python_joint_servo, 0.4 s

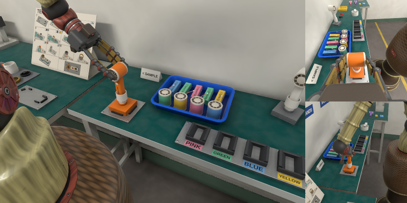R joints -36 22 32 94 -39 71 154, 470 118 173, -1 -75 -66, -100 2 0, 57. Torso joints 257. Camera -23 -287 515, 69 37 -62, 44 -89 -4
arm.servo_j([-0.633, 0.392, 0.564, 1.633, -0.683, 1.238, 2.691])
arm.gripper.move(0.057)
torso.move(0.257)

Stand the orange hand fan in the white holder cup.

arm.servo_j([-0.635, 0.397, 0.566, 1.630, -0.685, 1.240, 2.695])
arm.gripper.move(0.046)
